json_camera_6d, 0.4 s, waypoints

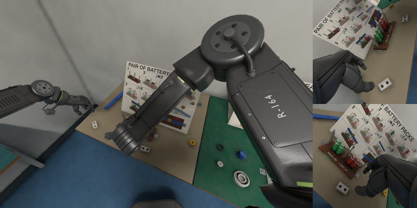R -53 135 507, 0 68 74, 30 -70 65, 22, tips 13 15 104, 13 63 105, 5 37 62, -8 34 56, -18 33 50. L -345 43 612, 0 68 74, -87 37 -34, 22, tips 13 -15 104, 13 -63 105, 5 -37 63, -8 -34 56, -18 -33 50. Base. Camera 600, 0 -68 -74
{"right": {"position": [-0.053, 0.135, 0.507], "rotation": [-0.955, -0.220, 0.201, 0.297, -0.703, 0.646], "gripper": 0.022, "thumb": [0.013, 0.015, 0.104], "index": [0.013, 0.063, 0.105], "middle": [0.005, 0.037, 0.062], "ring": [-0.008, 0.034, 0.056], "little": [-0.018, 0.033, 0.050]}, "left": {"position": [-0.345, 0.043, 0.612], "rotation": [0.496, 0.640, -0.588, -0.869, 0.365, -0.335], "gripper": 0.022, "thumb": [0.013, -0.015, 0.104], "index": [0.013, -0.063, 0.105], "middle": [0.005, -0.037, 0.063], "ring": [-0.008, -0.034, 0.056], "little": [-0.018, -0.033, 0.050]}, "base": [0.000, 0.000, 0.000]}

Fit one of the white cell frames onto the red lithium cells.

{"right": {"position": [-0.055, 0.218, 0.598], "rotation": [-0.955, -0.220, 0.201, 0.298, -0.703, 0.646], "gripper": 0.023, "thumb": [0.013, 0.015, 0.104], "index": [0.013, 0.063, 0.105], "middle": [0.005, 0.037, 0.063], "ring": [-0.009, 0.034, 0.055], "little": [-0.018, 0.033, 0.050]}, "left": {"position": [-0.349, 0.114, 0.690], "rotation": [0.487, 0.645, -0.588, -0.873, 0.357, -0.331], "gripper": 0.022, "thumb": [0.013, -0.015, 0.104], "index": [0.013, -0.063, 0.105], "middle": [0.006, -0.036, 0.062], "ring": [-0.008, -0.034, 0.056], "little": [-0.018, -0.033, 0.050]}, "base": [0.000, 0.000, -0.001]}
